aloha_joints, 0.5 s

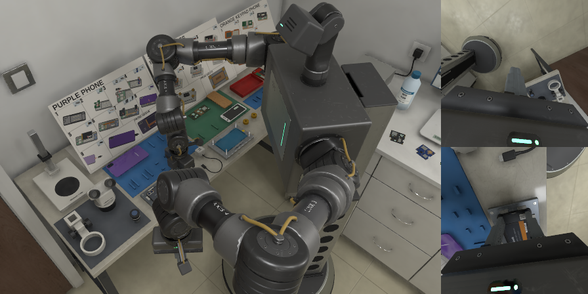R joints 89 13 -119 109 -62 -10 -34, 430 -117 856, 0 0 -100, -62 79 0, 44. L joints 130 47 -123 123 -74 20 66, 440 333 1105, 0 0 -100, 100 -9 0, 0. Torso joints 788. Base. Camera 400 734 1967, -9 -65 -75, -99 14 0
[2.261, 0.820, -2.146, 2.150, -1.287, 0.357, 1.153, 0.00, 1.558, 0.232, -2.083, 1.910, -1.085, -0.181, -0.601, 0.40, 0.788, 0.000, 0.000, 0.000]

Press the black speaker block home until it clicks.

[2.261, 0.820, -2.146, 2.151, -1.287, 0.356, 1.154, 0.00, 1.561, 0.230, -2.079, 1.902, -1.088, -0.167, -0.606, 0.04, 0.788, 0.000, 0.000, 0.000]
